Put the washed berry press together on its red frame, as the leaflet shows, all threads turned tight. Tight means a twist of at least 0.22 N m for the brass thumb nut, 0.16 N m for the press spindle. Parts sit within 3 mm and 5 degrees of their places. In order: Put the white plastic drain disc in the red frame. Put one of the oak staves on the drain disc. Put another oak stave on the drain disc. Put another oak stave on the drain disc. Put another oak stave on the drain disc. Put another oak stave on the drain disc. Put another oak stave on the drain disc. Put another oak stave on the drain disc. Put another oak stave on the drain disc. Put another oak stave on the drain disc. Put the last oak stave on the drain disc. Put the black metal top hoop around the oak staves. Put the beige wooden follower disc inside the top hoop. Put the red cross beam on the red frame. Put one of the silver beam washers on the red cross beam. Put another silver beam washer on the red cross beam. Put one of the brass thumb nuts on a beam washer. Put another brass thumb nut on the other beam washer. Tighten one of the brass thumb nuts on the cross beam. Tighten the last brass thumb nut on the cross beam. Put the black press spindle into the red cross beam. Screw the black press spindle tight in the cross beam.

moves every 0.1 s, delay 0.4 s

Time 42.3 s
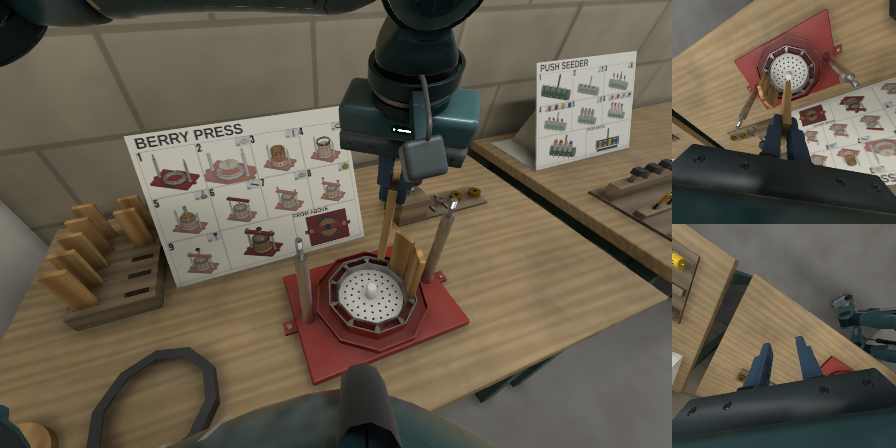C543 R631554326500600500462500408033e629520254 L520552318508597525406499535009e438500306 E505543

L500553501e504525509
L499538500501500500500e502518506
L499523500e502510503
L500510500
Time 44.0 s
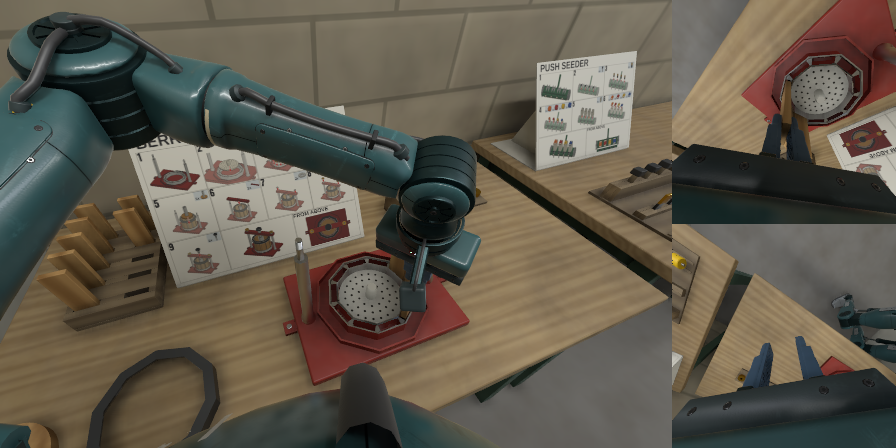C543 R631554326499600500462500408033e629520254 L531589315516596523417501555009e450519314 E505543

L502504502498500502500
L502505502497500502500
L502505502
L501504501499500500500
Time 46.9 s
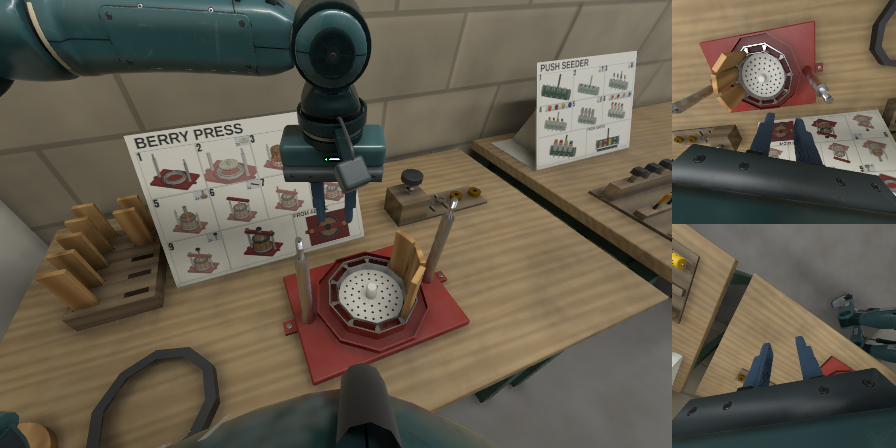C543 R631554326499600500462500408033e629520254 L496566326501599510400502495027e424509308 E505543

L441486517495469498500e467506478
L442486517496469497500e471505478
L442486517497468497500
L441486517497468496500
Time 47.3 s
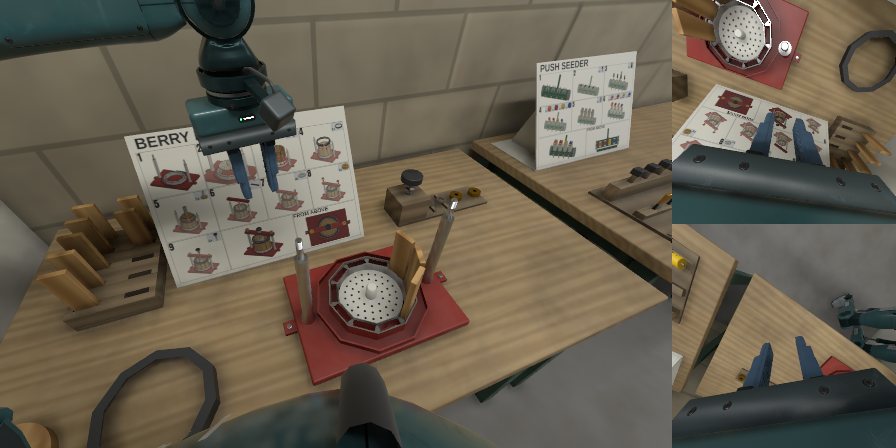C543 R631554326499600500462500407033e629520254 L469560333500600502414501448027e404509299 E505543

L442486518497469496500
L442486519498469496500e486503485
L443486519499469495500e489501487
L442486519500469495500e492502490
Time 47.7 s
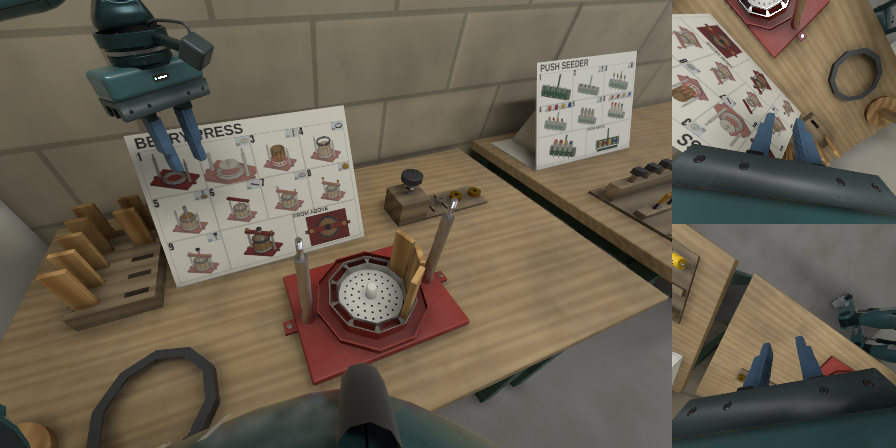C543 R631554326499600500462500408033e629520254 L443553341506600497449501414027e391512289 E505543

L444495519500470496500e494504493
L449511518500472496500e494507495
L461532514501479497500
L478550509501488499500
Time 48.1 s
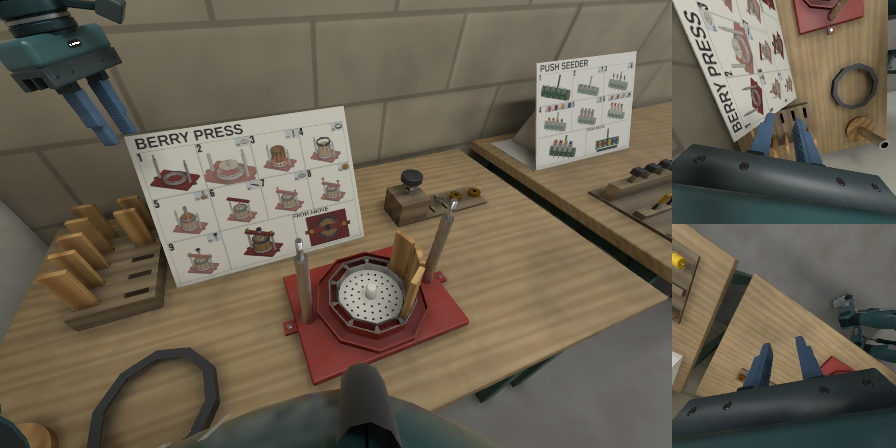C543 R631554326499600500462500407033e629520254 L417547349515599499495500400027e384514282 E505543

L490561505501495500500
L496564503501498500500
L498562501500499500500e495517497
L499558500e497514498
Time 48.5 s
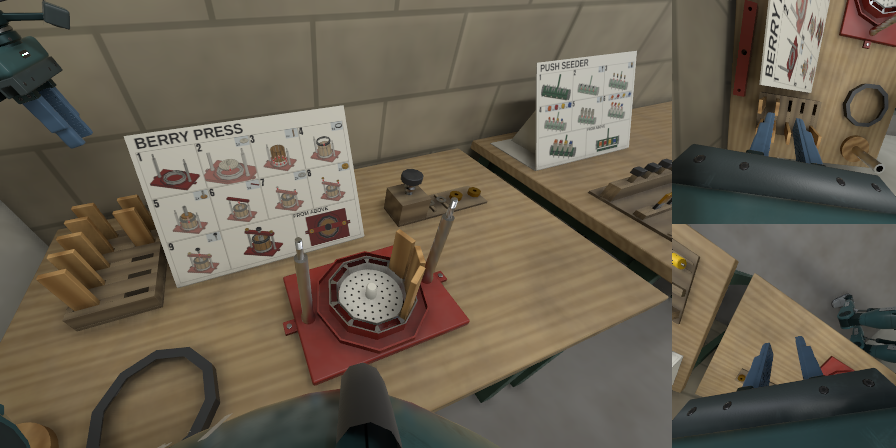C543 R631554326499600500462500408033e629520254 L397555355520598506532499405027e380518280 E505543

L501547500e498513499
L501533500e500508502
L500518500
L500506501
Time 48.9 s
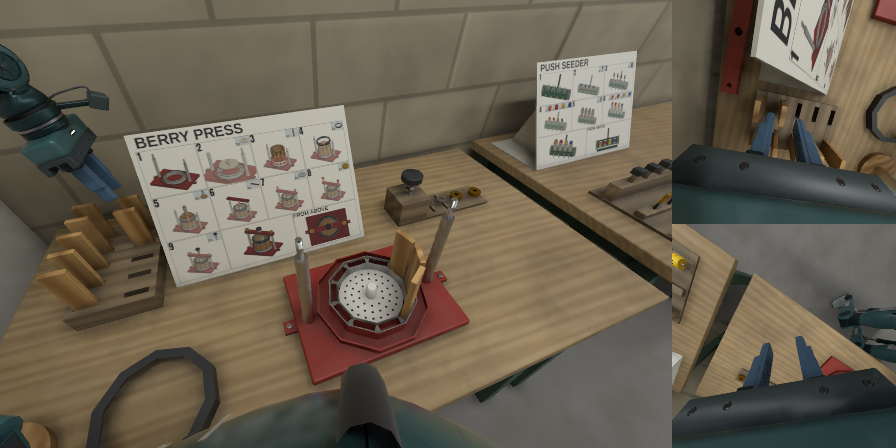C543 R631554326499600500462500408033e629520254 L395583356520598507535499406027e377527277 E505543

hold
hold
L500500500500500500473
hold
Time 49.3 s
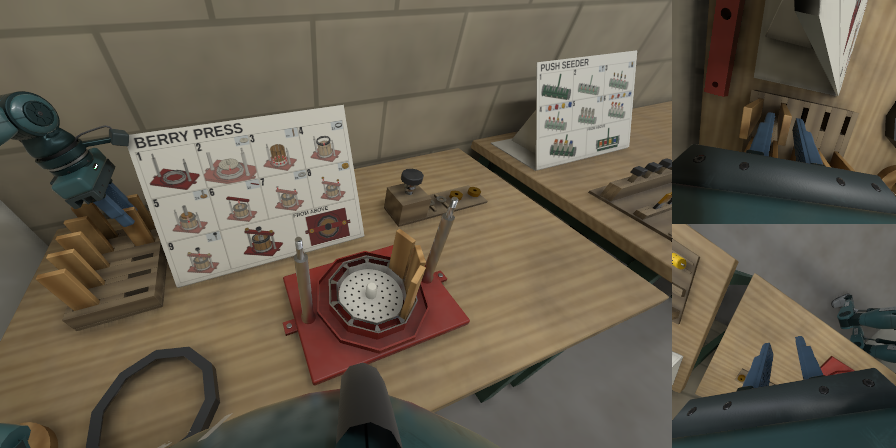C543 R631554326499600500462500408033e629520254 L395596356519598507534499406027e377531278 E505543

hold
hold
hold
hold
L500498500
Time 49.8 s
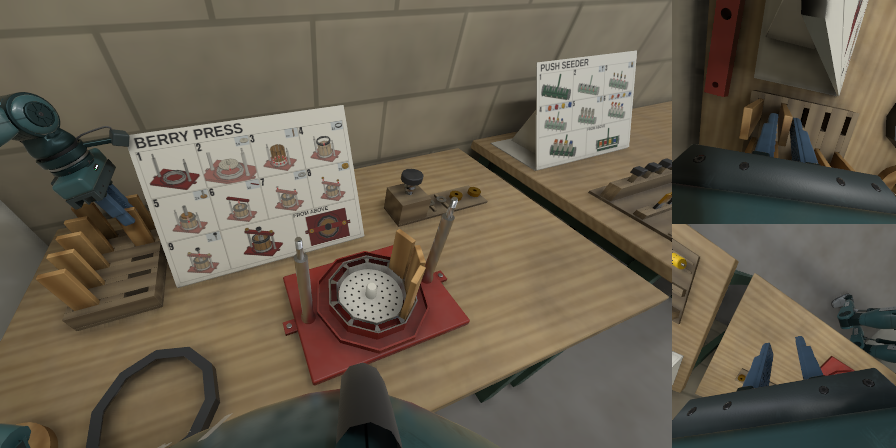C543 R631554326499600500462500408033e629520254 L395596356519598507535500406014e377531278 E505543

L500487500
L500473500
L501458500
L501446500
L502440499e504481501
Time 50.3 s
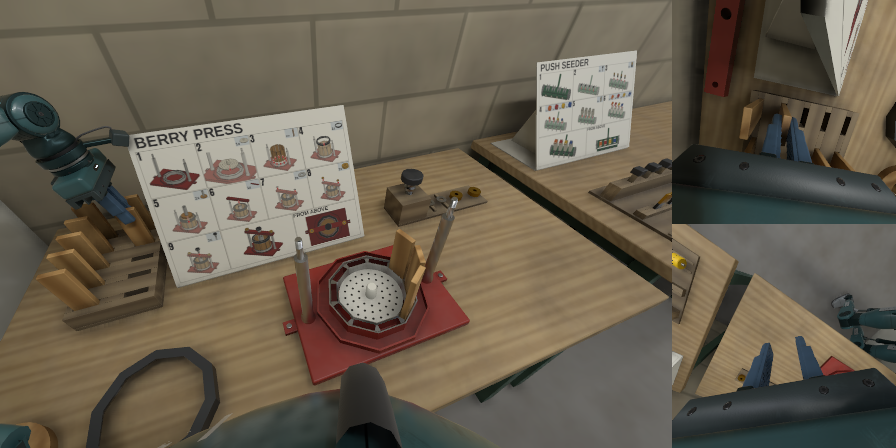C543 R631554326500600500462500408033e629520254 L395596356519598507535500406009e377531278 E505543

L503439499e507478504
L503438499499501500500e510479506
L504438499e513477509
L505439499500501500500e516473511
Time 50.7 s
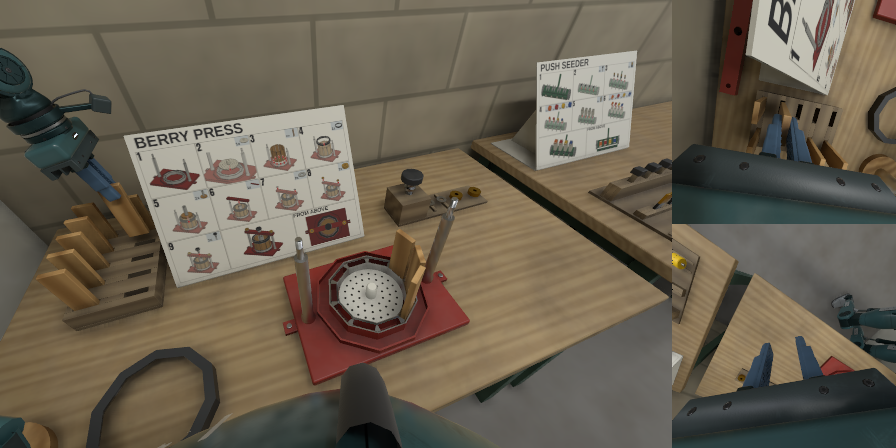C543 R631554326500600500462500408033e629520254 L395578356520598507535500406009e377527277 E505543

L508441499500502500500
L523451498500504500500
L540465496500505500500
L552484495500507500500
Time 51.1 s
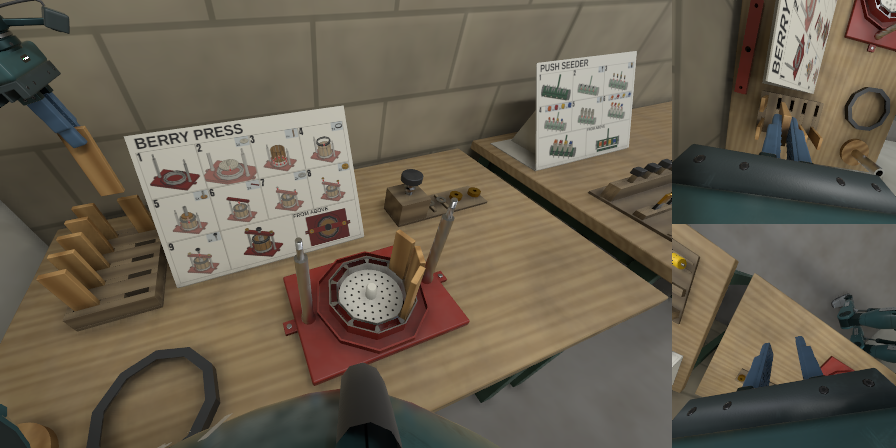C543 R631554326500600500462500408033e629520254 L397551356520598506534499406009e381518280 E505543

L559501494501509499500e506495505
L561512494500509498500e505498505
L561517494500508498500e508500509
L560519495500508498500e511501512
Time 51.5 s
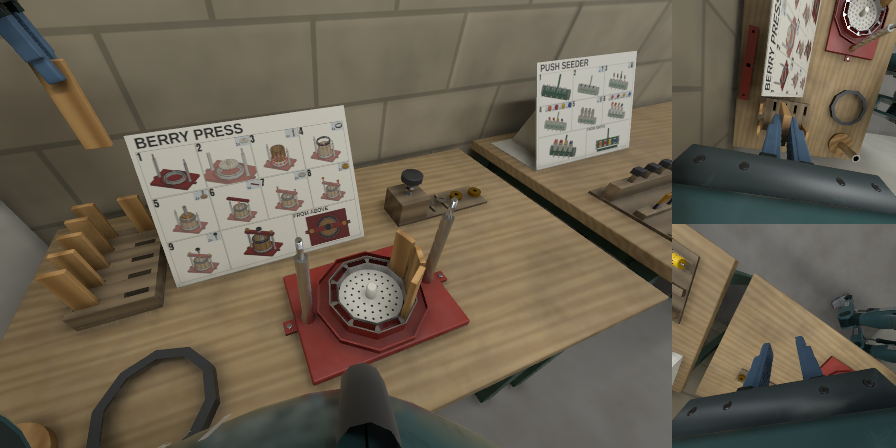C543 R631554326500600500462500408033e629520254 L407529355520598505529499404009e389508285 E505543

L560519495500509498500e514501514
L560519494500509498500e517500516
L560519494500508499500e521500518
L560519495500508499500e525500519
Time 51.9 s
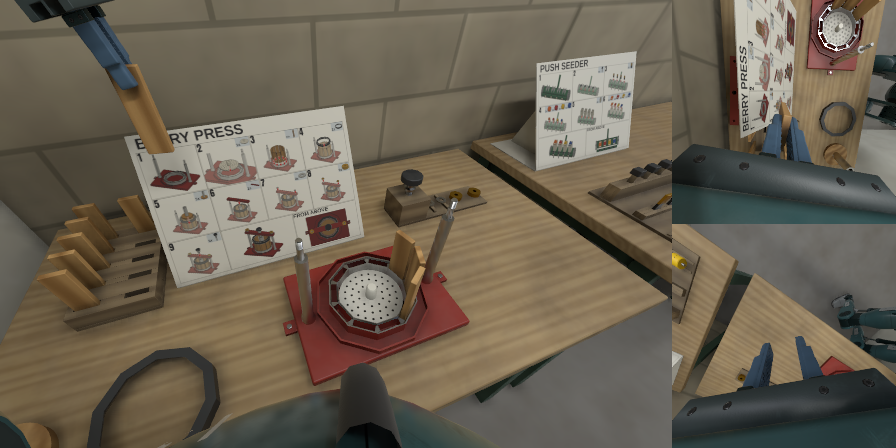C543 R631554326500600500462500407033e629520254 L433532352522598503516500401009e392507287 E505543

L560519495500508498500e528500519
L559519494500508498500e531501519
L559519494500509498500e535502519
L560518494500509498500e539503518
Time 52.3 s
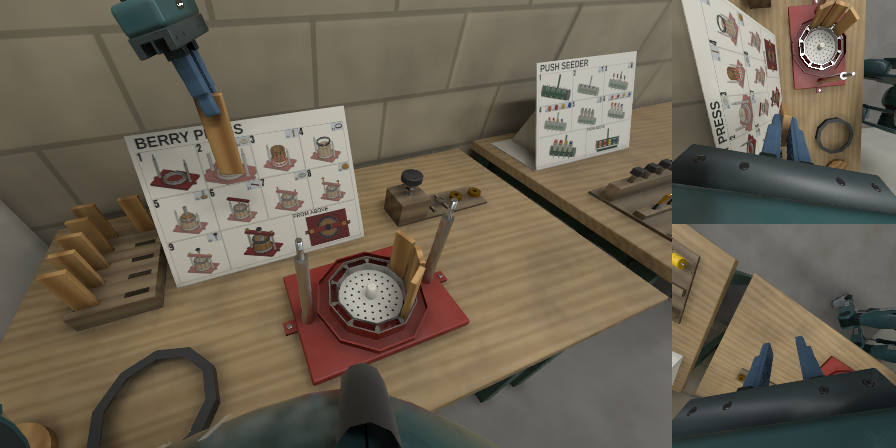C543 R631554326500600500462500407033e629520254 L460540350524597500503500400009e400506295 E505543

L560518494500508499500e542505517
L559519495500508499500e544507515
L556522495500508498500e543510513
L544535496500506498500e533516511
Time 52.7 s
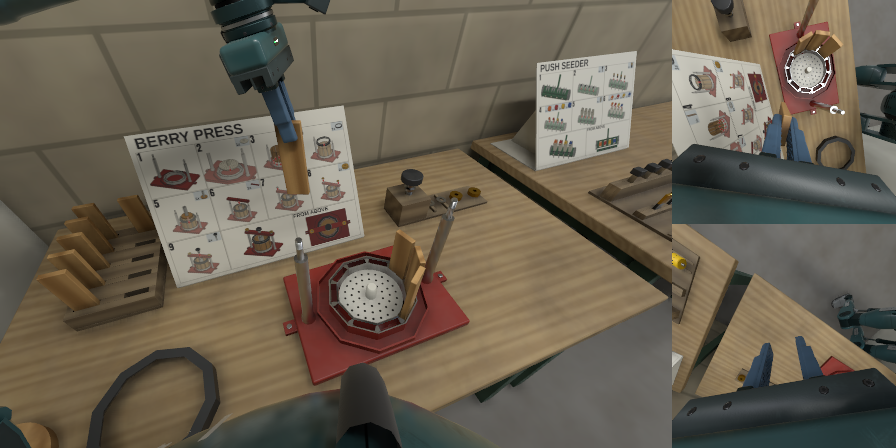C543 R631554326500600500462500408033e629520254 L487548347525597497490499401009e414506303 E505543

L529547498501504499500
L514553500
L504551501
L499539500e498516504
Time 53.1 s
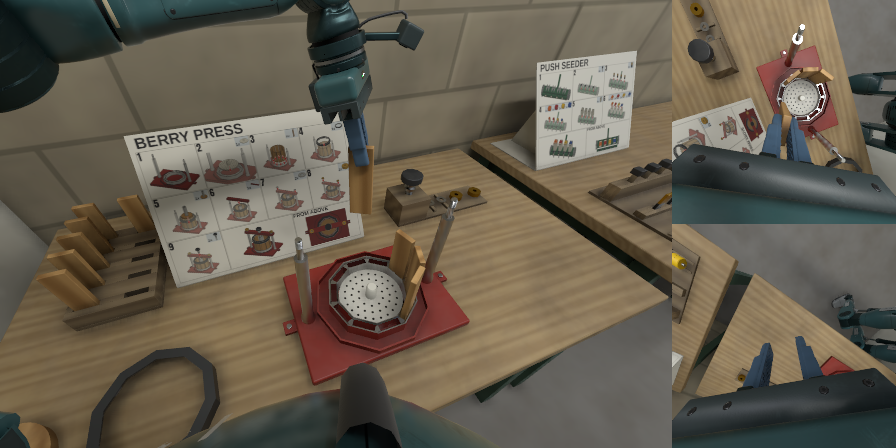C543 R631554326500600500462500408033e629520254 L513557345526596493477499403009e434510310 E505543

L499525500e500508502
L499512500
hold
hold
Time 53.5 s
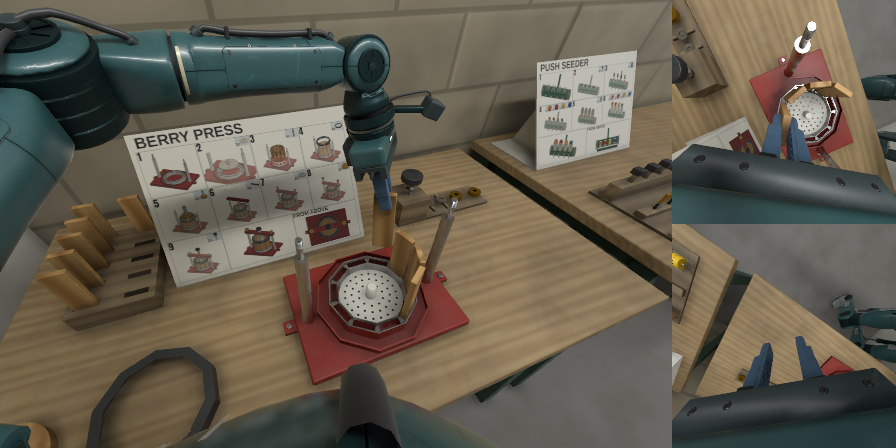C543 R631554326500600500462500408033e629520254 L521579344527596492473500404009e440520314 E505543

hold
L500501500
L499503499
L499504498
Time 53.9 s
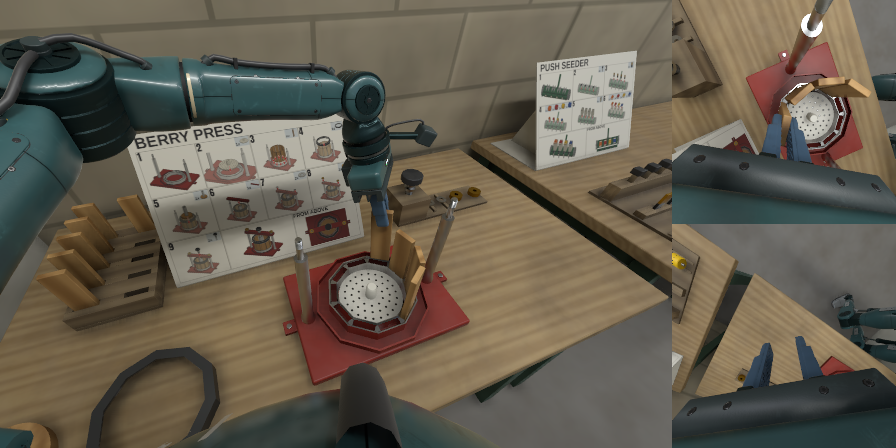C543 R631554326499600500462500408033e629520254 L521586344527596493474500404009e439523315 E505543

L499504498
L499505498
L499505499
L499503501
L498501501
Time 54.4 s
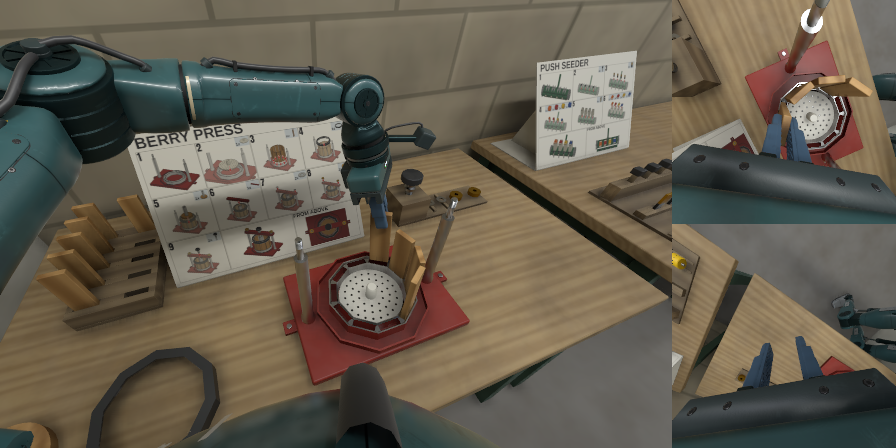C543 R631554326499600500462500408033e629520254 L521587343527596493474500404009e439523315 E505543

L499502500501500502500
L501503500501500503500
L502505500501500504500
L502505500501500504500
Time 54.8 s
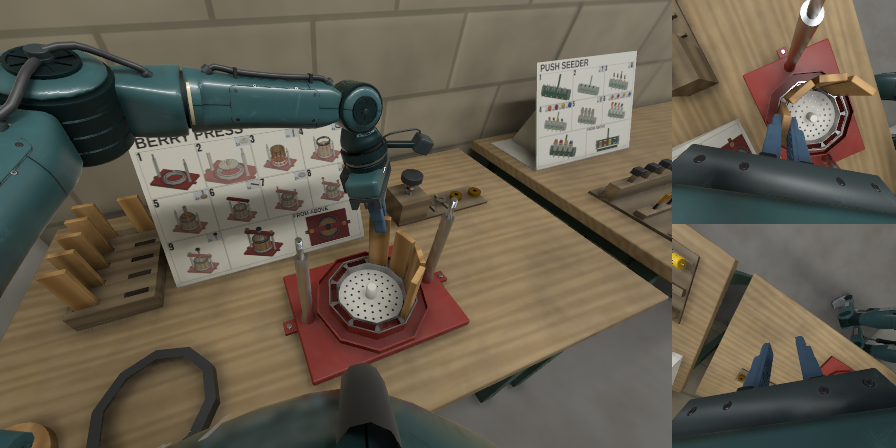C543 R631554326499600500462500408033e629520254 L520589343527596493474500404009e439524315 E505543

L502504500501500503500
L502504500501500503500
L501506500
L500506500
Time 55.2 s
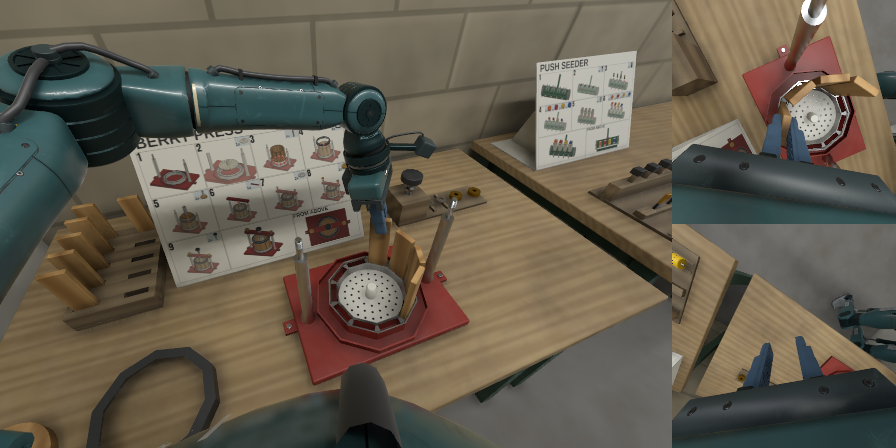C543 R631554326499600500462500408033e629520254 L521590343524597493473500404009e440524315 E505543

L500506500
L500504500
hold
hold
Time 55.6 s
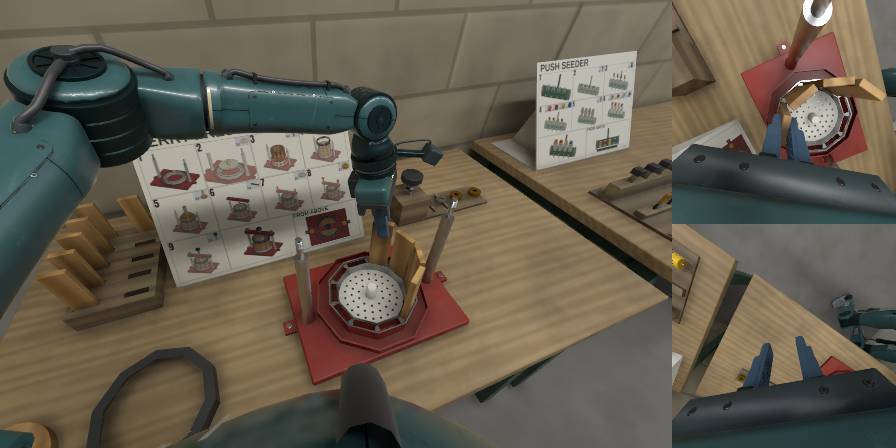C543 R631554326499600500462500408033e629520254 L522592343521598494473500404009e443524315 E505543

L500500500500500500518
hold
hold
hold
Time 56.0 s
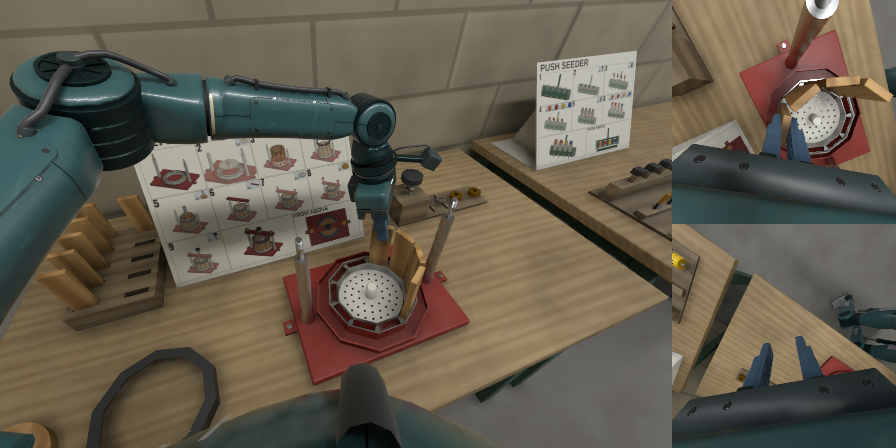C543 R631554326499600500462500408033e629520254 L522594343521598494473500404009e443525315 E505543

L500497500
L500485500
L499471500e499484497
L492458499500499501500e493475494
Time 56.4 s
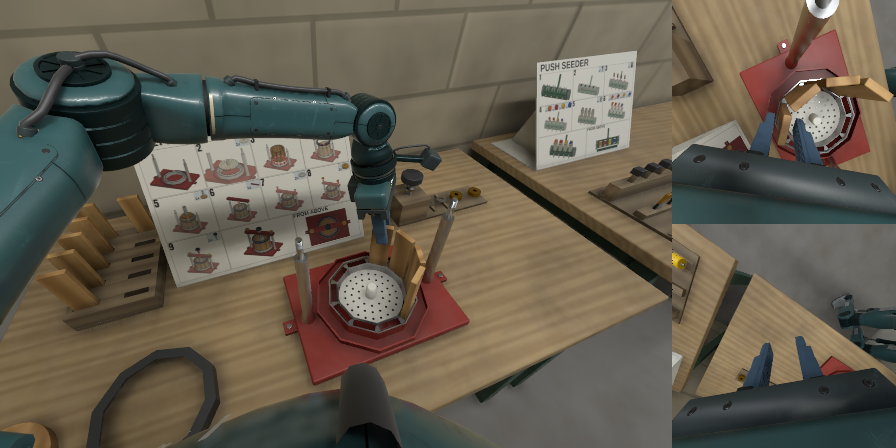C543 R631554326499600500462500408033e629520254 L522594343521598494473500404027e443525315 E505543

L481455496500497503500e485473492
L461472492501495505500e469477491
L442492490502493507500e455483489
L434501489501491509500e452488486
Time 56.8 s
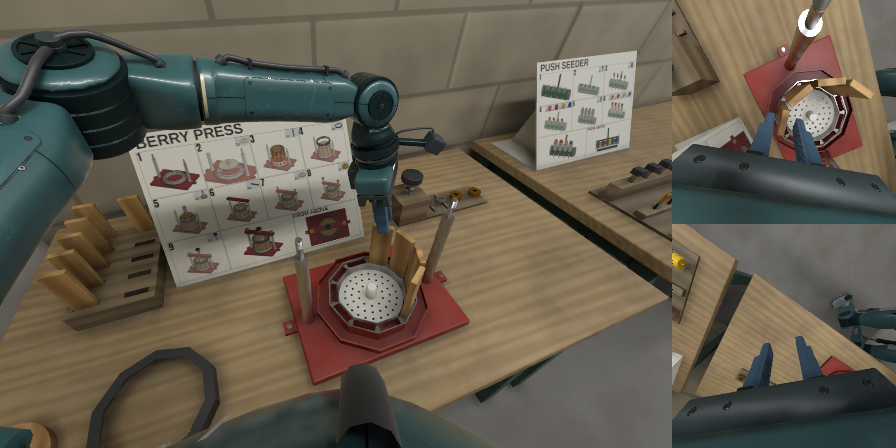C543 R631554326499600500462500408033e629520254 L521585343521598494474500404027e443522315 E505543

L434502489501491509500e454490483
L434502489501491509500e455492480
L433502488500491510500e457495478
L433502488500491510500e459498476
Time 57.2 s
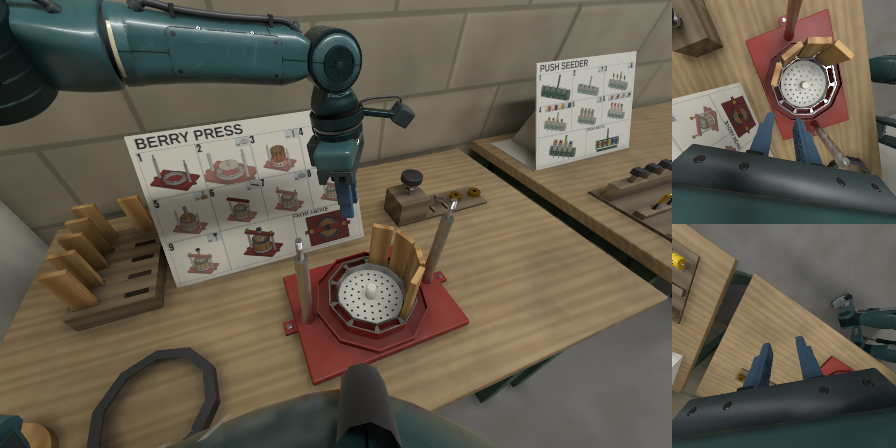C543 R631554326499600500462500407033e629520254 L502575339513599498482500402027e429512310 E505543

L434502488500492510500e460501474
L433502487499492510500e462504473
L433502487499491510500e463507471
L433502488499491509500e465509469
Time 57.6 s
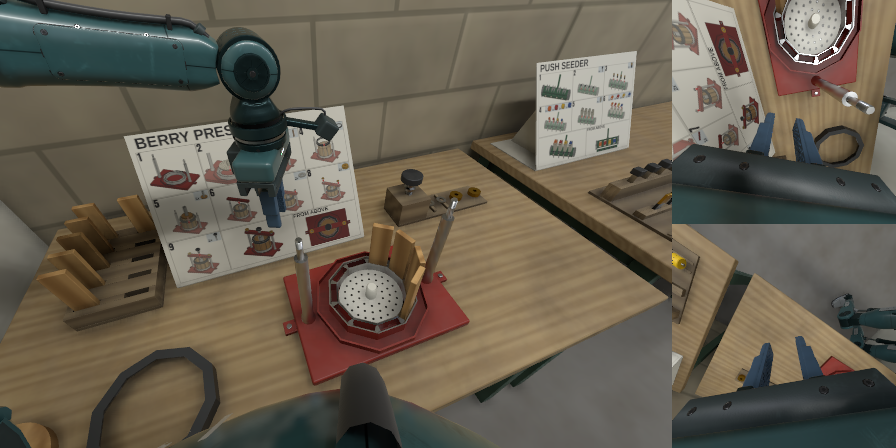C543 R631554326499600500462500408033e629520254 L472575334499600500496500400027e409508302 E505543

L433501488499491509500e469511468
L433501487498491510500
L434501487498491510500
L434501487498492510500
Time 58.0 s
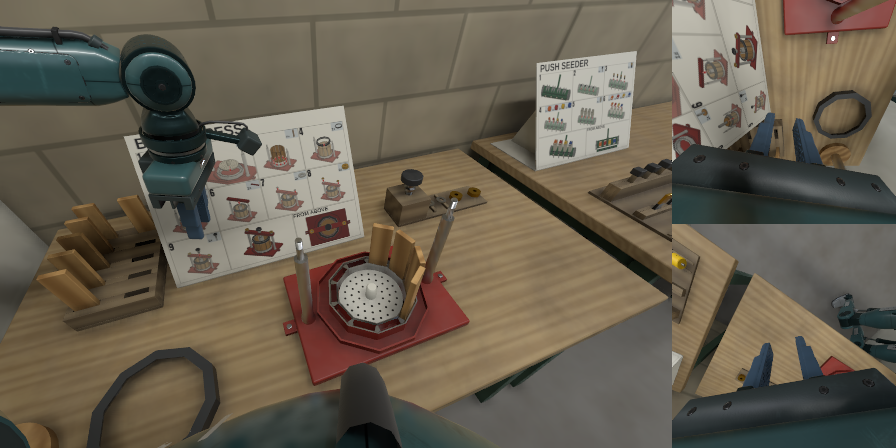C543 R631554326499600500462500407033e629520254 L443576328485599499510500400027e391510289 E505543

L433502487497492510500
L435506487497491509500
L442513488497492508500
L463532493498495506500
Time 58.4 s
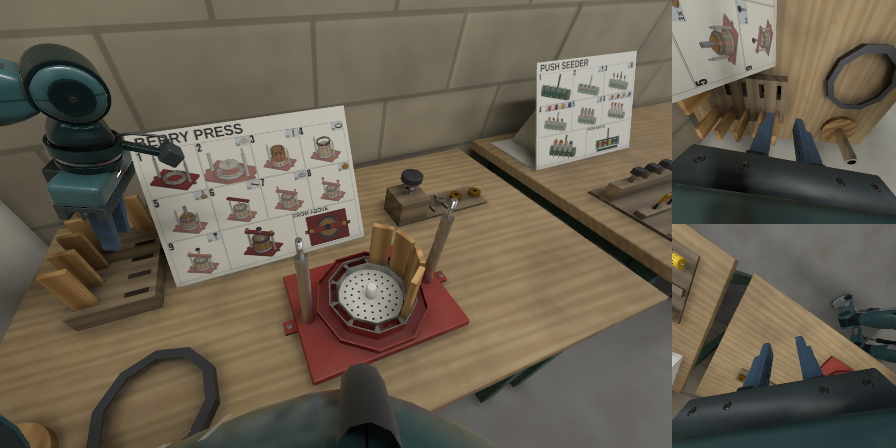C543 R631554326499600500462500408033e629520254 L414576322473596494523500403027e378517274 E505543

L485546498
L496540500e499512502
L499525500e499510501
L500512499
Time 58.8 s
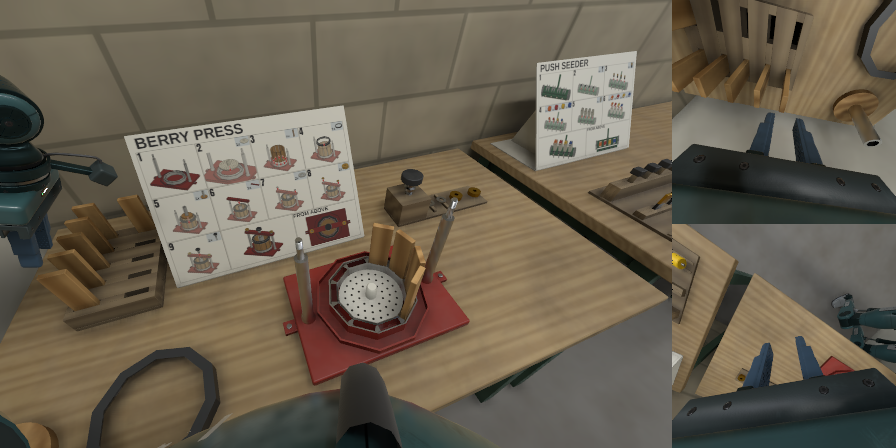C543 R631554326499600500462500408033e629520254 L388581317464592486534500406027e370528261 E505543

L500503500
hold
hold
L500500500500500500473
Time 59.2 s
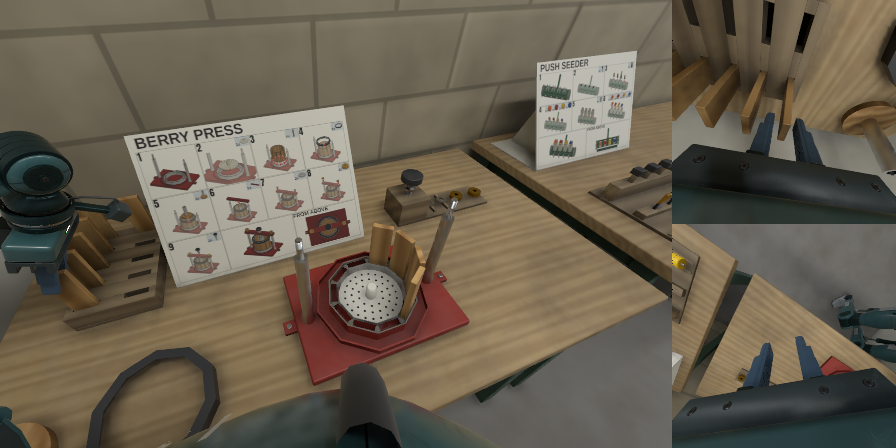C543 R631554326500600500462500408033e629520254 L386596316462591486535500406027e369533261 E505543

hold
hold
hold
hold
hold
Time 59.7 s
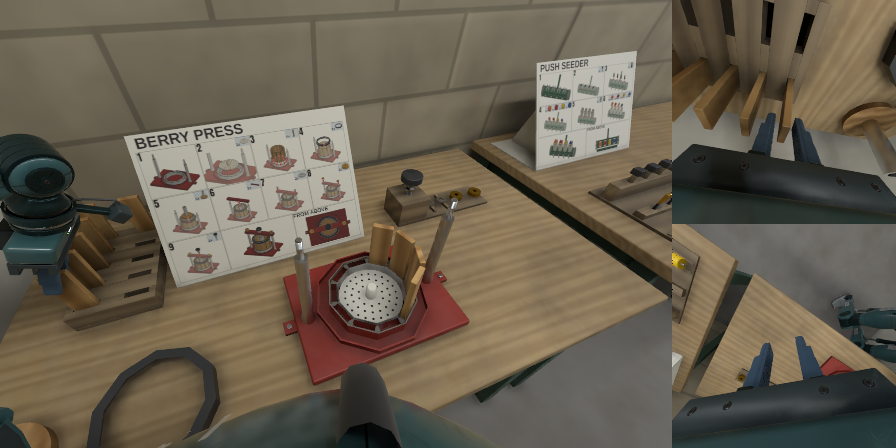C543 R631554326500600500462500408033e629520254 L386596316462591486535500406020e369534261 E505543

L500498500
L500489500
L500478500
L500469500
L504464500499501501500
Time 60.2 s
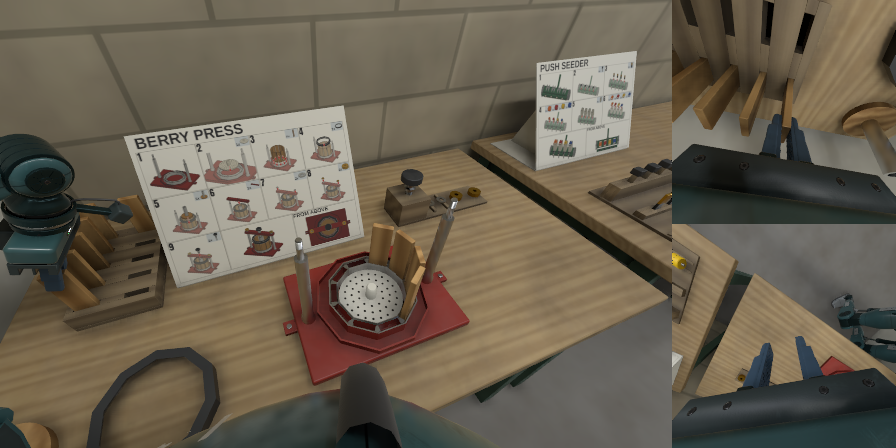C543 R631554326499600500462500408033e629520254 L386596316462591486535500406009e369534261 E505543

L519469503498505501500
L536479506498510501500
L547489508498512501500e515477530
L553496509498514501500
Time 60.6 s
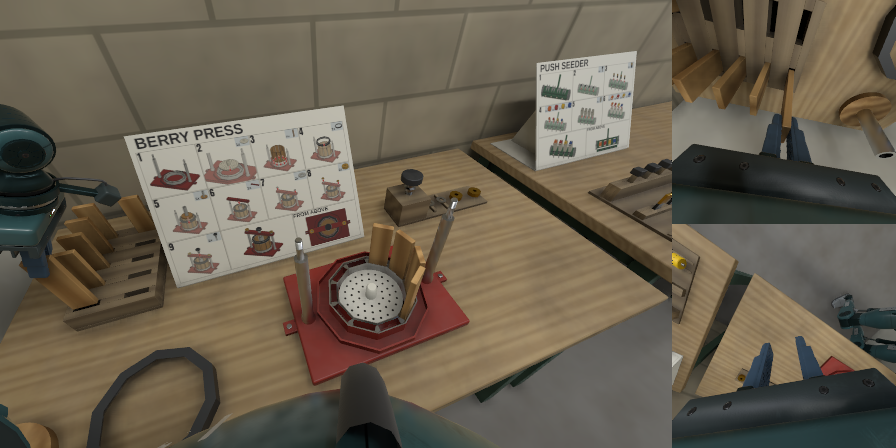C543 R631554326500600500462500408033e629520254 L386585316462591486535500406009e369533260 E505543

L555498508499515500500
L555499508499515500500
L555498508500515500500
L555497507500516500500e533483533
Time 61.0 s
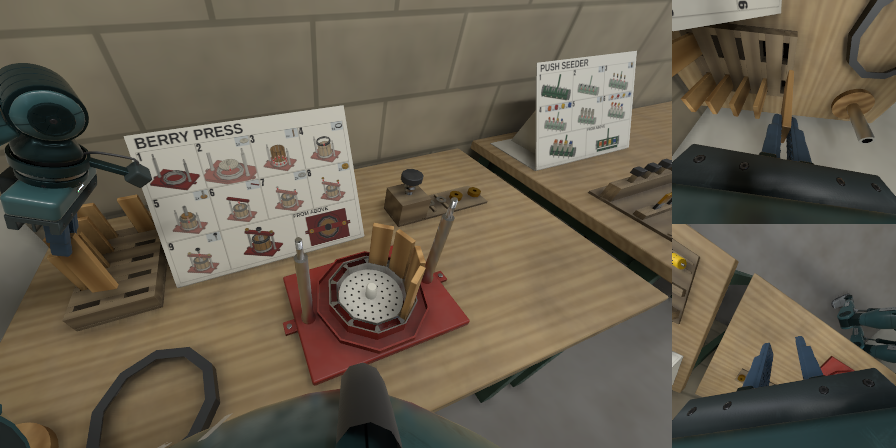C543 R631554326500600500462500408033e629520254 L403577319458590490520498402009e373525269 E505543

L555497507501516499500e536482530
L556497507501516499500
L556498508501516499500
L556498509501516500500
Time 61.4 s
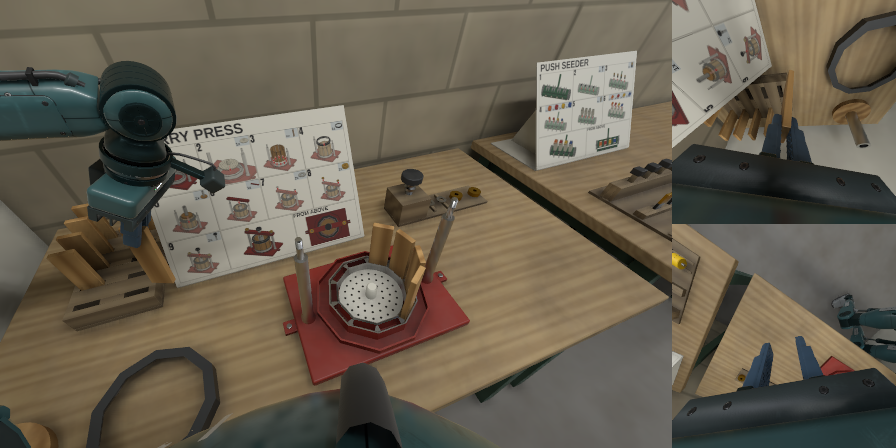C543 R631554326500600500462500408033e629520254 L428576323456590499496497400009e385517286 E505543

L556498508500516500500
L555499507500516500500e546494518
L555500505501517500500e547494514
L556501500501517500500e546497512
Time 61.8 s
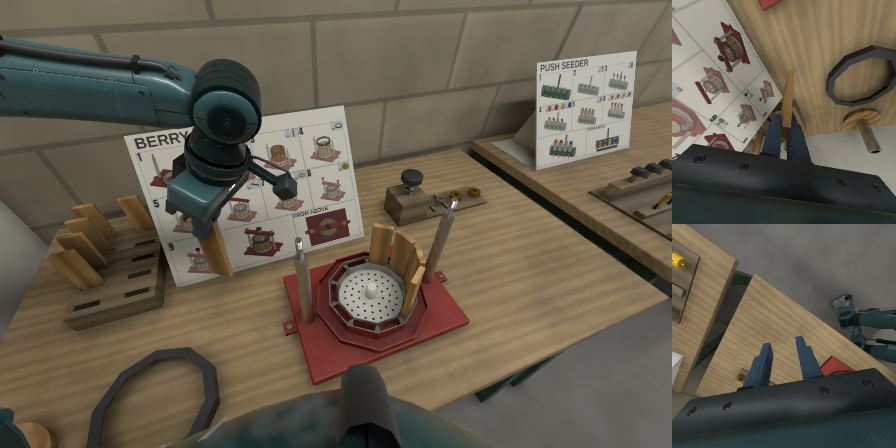C543 R631554326500600500462500408033e629520254 L453575326457590511471498404009e403511299 E505543

L554503491501518500500e544499509
L550504483501519500500e541500505
L541507473502518500500e535498501
L531510469502515500500e529500500
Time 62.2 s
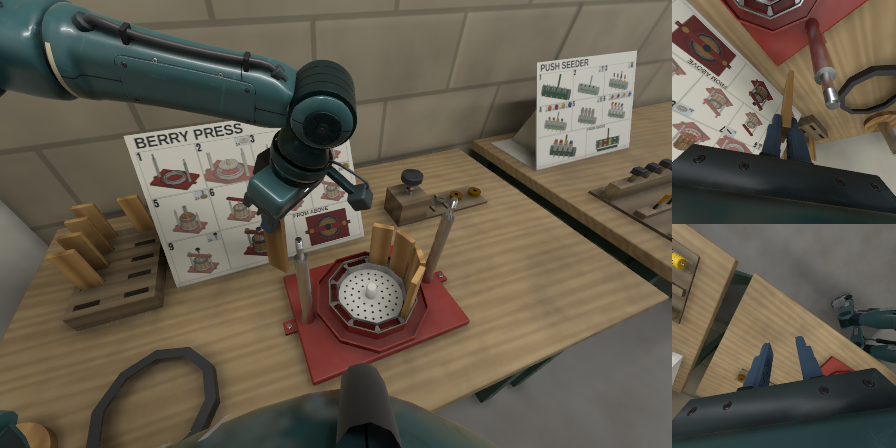C543 R631554326500600500462500408033e629520254 L478574329461589522448498414009e424509308 E505543

L518516476501510500500
L508522486500505500500
L502520494
L501514498
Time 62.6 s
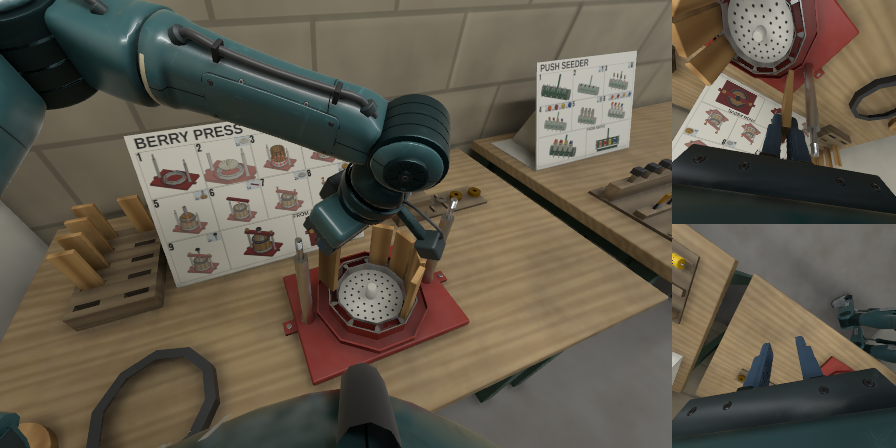C543 R631554326499600500462500408033e629520254 L498577319468588534427499432009e442508310 E505543

L500507500
hold
hold
hold
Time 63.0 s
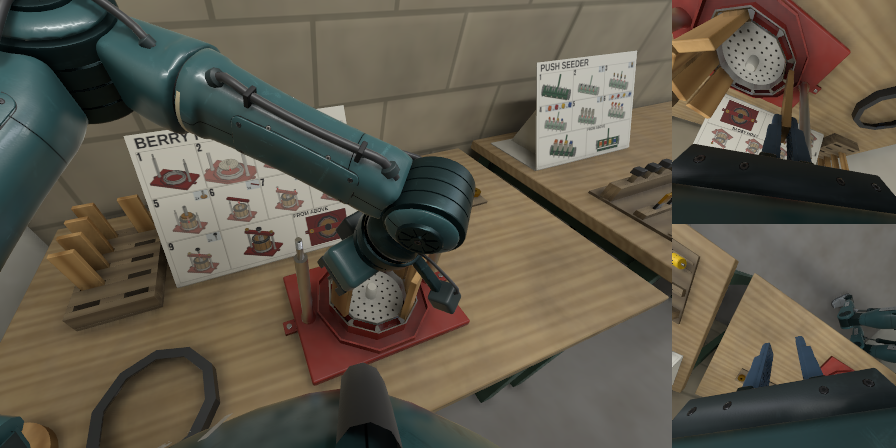C543 R631554326499600500462500408033e629520254 L502585314470588536422500437009e449511311 E505543

L501501501500501500500
L502503502
L502504502500500499500
L502505501
L501505500
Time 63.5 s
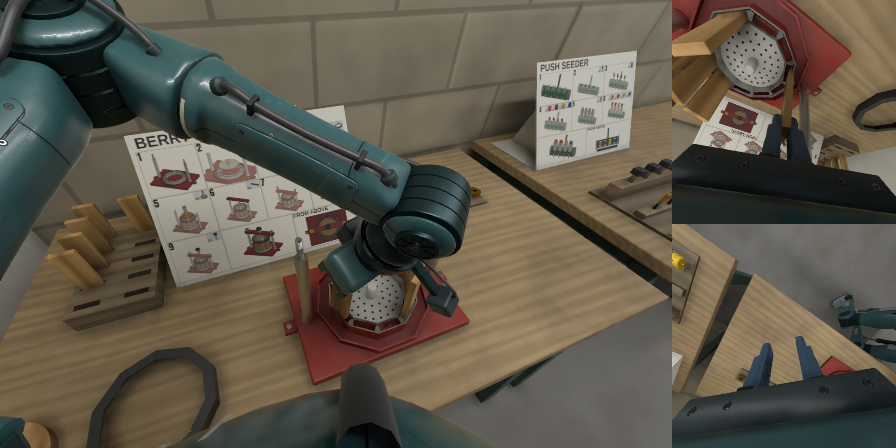C543 R631554326500600500462500408033e629520254 L502586314470588536422500437009e449513312 E505543

L501503499
L501501498
L501502499499501499500
L499503501498501498500
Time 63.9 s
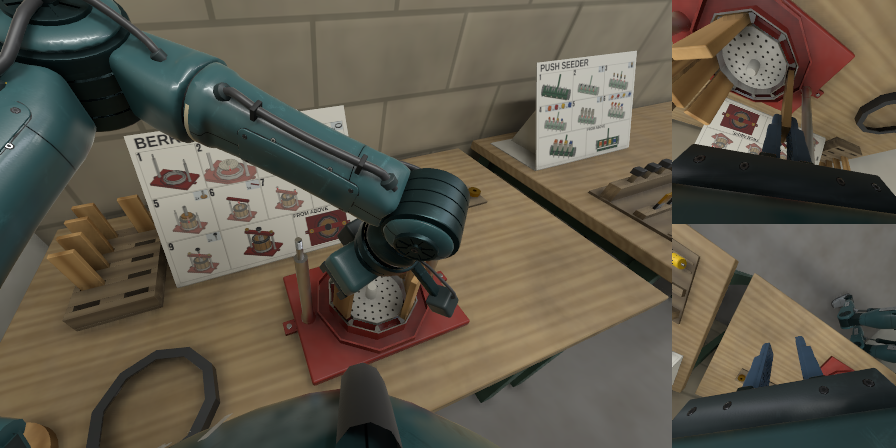C543 R631554326500600500462500408033e629520254 L503588315471589536422500437009e450514312 E505543

L498504503497500498500
L498504503497500498500
L498504502498500498500
L499505502498500498500
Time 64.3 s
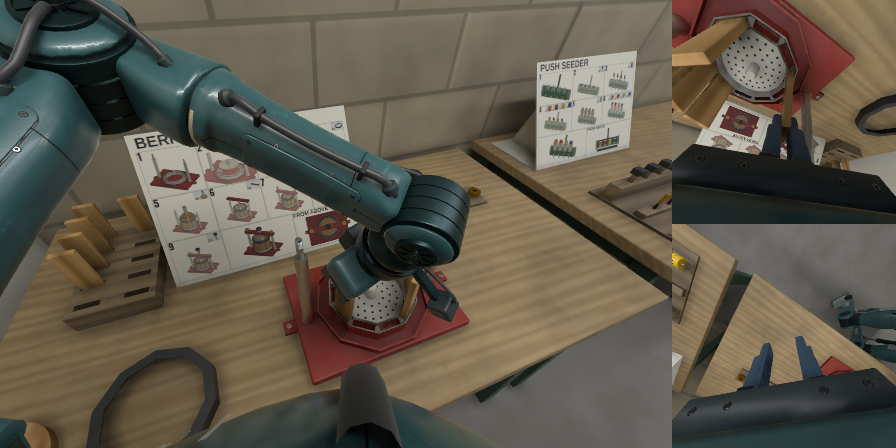C543 R631554326499600500462500408033e629520254 L503589314472589536422500438009e450514312 E505543

L499505501
L500505501
L500506500
L500504500
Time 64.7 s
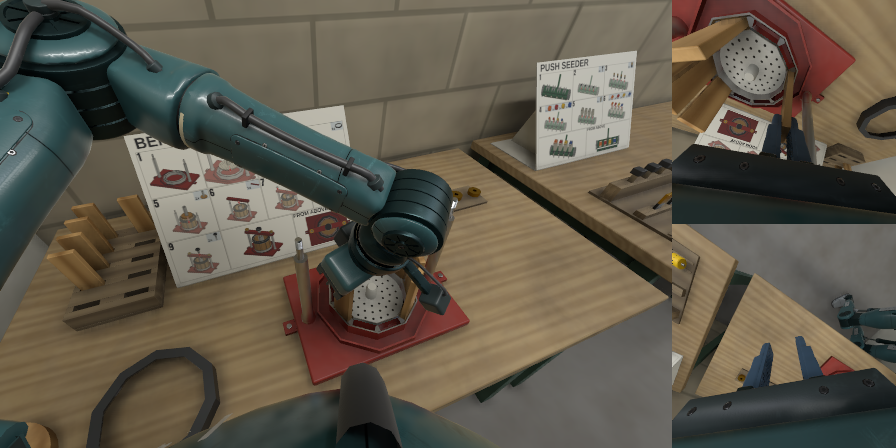C543 R631554326499600500462500408033e629520254 L502591315475591533422501438009e447516313 E505543

L500502500
hold
hold
hold
